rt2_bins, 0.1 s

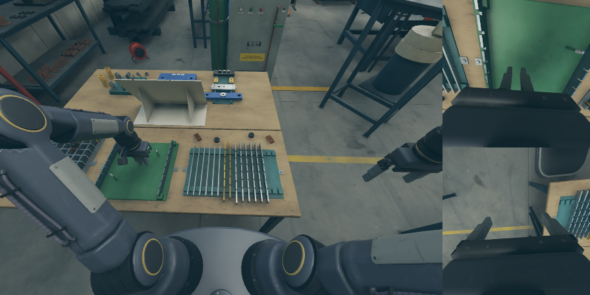R 294 -488 259, 0 0 -100, 0 100 0, 110. L 431 350 88, 1 0 -100, 0 100 0, 17. Base. Camera 46 2 723, 60 2 -80, 3 -100 0

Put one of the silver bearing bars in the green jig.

0 128 128 128 128 128 128 0 126 110 128 128 128 128 216 128 128 128
